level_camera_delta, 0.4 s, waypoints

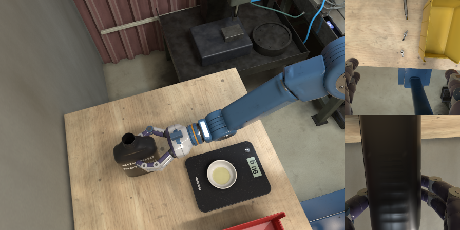R -150 715 247, -95 16 -26, 27 0 -96, 52, tips 0 -42 145, 12 27 146, -12 27 146. L 265 512 -334, 0 100 0, -26 0 97, 126, tips 0 75 145, 12 -74 147, -12 -74 147. Camera 838, -7 89 45, 100 8 0

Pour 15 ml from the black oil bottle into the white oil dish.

R501500501500500499483t500533492i500472491m500473491 L500501500500500500500
